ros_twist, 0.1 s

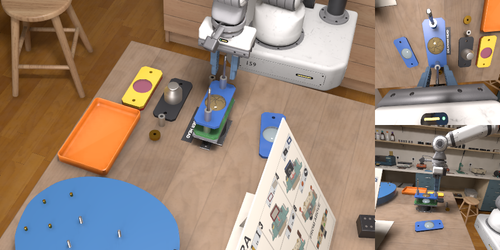R 457 -51 148, 0 0 -100, -4 -100 0, 32. Camera 1325 142 1011, -61 -19 -76, -32 95 2

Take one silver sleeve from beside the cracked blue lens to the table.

twist: {linear: {x: 0.000, y: -0.002, z: -0.031}, angular: {x: 0.00, y: 0.00, z: 0.00}}
gripper: {position: 0.026}
